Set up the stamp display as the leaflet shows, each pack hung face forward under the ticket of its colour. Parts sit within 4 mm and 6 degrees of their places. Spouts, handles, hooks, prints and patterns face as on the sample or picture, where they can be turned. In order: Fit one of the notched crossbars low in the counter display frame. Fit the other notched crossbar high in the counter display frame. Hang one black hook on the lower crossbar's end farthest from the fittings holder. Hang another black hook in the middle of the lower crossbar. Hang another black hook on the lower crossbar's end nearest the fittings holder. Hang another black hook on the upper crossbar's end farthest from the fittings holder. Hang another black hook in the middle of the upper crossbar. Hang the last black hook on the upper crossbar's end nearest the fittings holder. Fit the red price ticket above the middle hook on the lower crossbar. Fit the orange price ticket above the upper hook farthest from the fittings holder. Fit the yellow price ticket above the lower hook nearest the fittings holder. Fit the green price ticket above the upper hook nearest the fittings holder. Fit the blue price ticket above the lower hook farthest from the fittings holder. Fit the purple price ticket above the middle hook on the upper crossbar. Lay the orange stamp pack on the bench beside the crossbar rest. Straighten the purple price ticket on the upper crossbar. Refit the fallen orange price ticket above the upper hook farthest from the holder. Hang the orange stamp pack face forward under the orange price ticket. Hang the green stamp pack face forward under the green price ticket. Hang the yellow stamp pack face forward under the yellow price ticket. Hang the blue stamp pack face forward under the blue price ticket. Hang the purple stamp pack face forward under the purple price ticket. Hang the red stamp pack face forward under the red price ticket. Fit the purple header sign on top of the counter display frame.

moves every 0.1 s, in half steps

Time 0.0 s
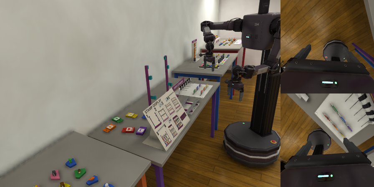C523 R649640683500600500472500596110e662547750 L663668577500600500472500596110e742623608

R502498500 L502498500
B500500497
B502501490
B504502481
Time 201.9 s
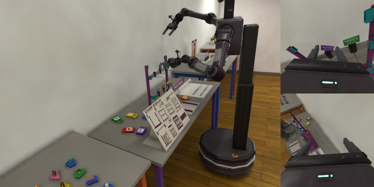C523 R561556753431566471459496591110e681531769 L535609655411524540546553571056e617606553

L486504505
L479506508
L479506510498500500500
L485502507
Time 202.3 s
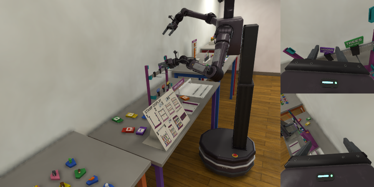C523 R561556753431566471459496591110e681532769 L531611657411524539546553571056e615607556

L494500502
hold
hold
hold
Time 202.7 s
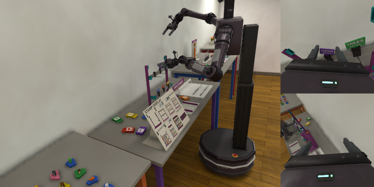C523 R561556753431566471459496591110e681532769 L530611658411524539546554571056e615608557

hold
L502498498500502500491
hold
hold
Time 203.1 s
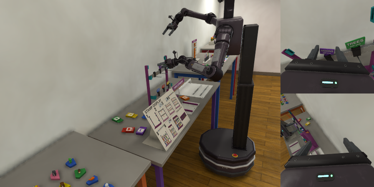C523 R561556753431566471459496591110e681532769 L530611658412524540547554570056e615607556

hold
hold
hold
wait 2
L500496498506500496500
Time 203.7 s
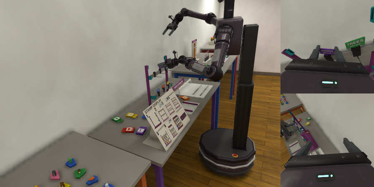C523 R561556753431566471459496591110e681532769 L530611658412524540547553571048e615607556

L500494496515500491500
L500492494521500486500
L500494494525500482500
L501496492528502480500
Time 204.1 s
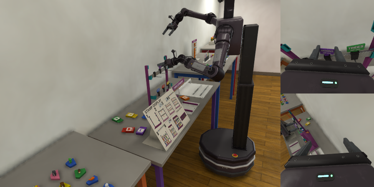C523 R561556753431566471459496591110e681532769 L529610657414527544551538577048e616607554

L499498492528502480500
L499500492527500482500e507496488
L498500494527500482500
L498500494525502482500
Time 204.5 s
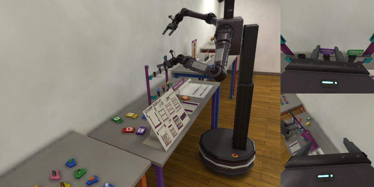C523 R561556753431566471459496591110e681532769 L528610656419529551556510582048e619605551

L498500494523502486500
L500500494515500491500
L502500498504500496500
hold
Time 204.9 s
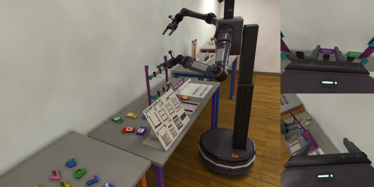C523 R561556753431566471459496591110e681532769 L528610655421529554556500583048e620605550

hold
L500502496500500502500
L500504496502500504500
L500506496504500504500
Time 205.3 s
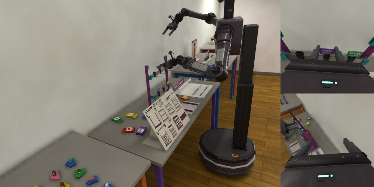C523 R561556753431566471459496591110e681532769 L528611655421528554556500583048e621605550

L500504496504500504500
L500500498
hold
hold
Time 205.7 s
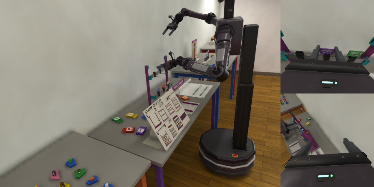C523 R561556753431566471459496591110e681532769 L528611655420526555556500583048e622606550

L502500498500500500516
hold
hold
hold
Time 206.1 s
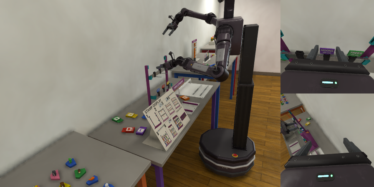C523 R561556753431566471459496591110e681532769 L528611655420526555556500583064e622606550

hold
hold
hold
hold
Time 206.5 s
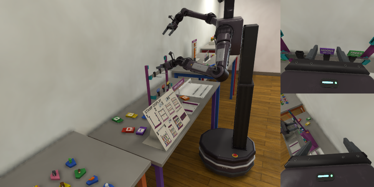C523 R561556753431566471459496591110e681532769 L528611655420526555556500583064e622606550

L530490478
L555484460496500502500
L559490456487504509500
L549504462479508514500
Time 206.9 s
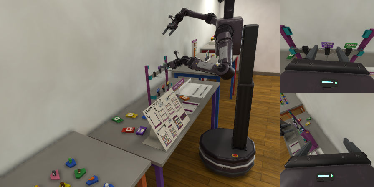C523 R561556753431566471459496591110e681532769 L538610648420526555558508581064e627600541

L537516467475512518500
L528520474472512520500
L522526478470512520500
L520528477470514520500
